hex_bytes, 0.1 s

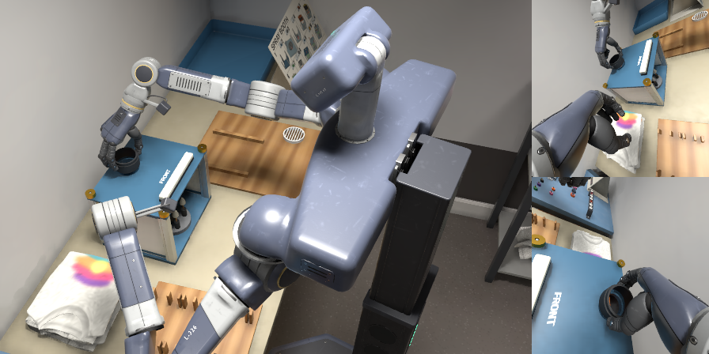R -364 1019 1054, 0 100 0, -73 0 -69, 60, tips 15 11 124, 24 85 125, 6 86 125, -10 43 56, -22 42 51. L -296 971 749, 0 100 0, 37 0 -93, 34, tips 15 -22 124, 21 -71 125, 4 -71 125, -12 -72 121, -27 -73 109. Base. Camera 2055, 0 72 69, 100 0 0

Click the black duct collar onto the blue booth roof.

7F680681180080080086A800800800800800800800800800800800800800800800800800800800800800A58800800800800800800800800800800800800800800800800800800
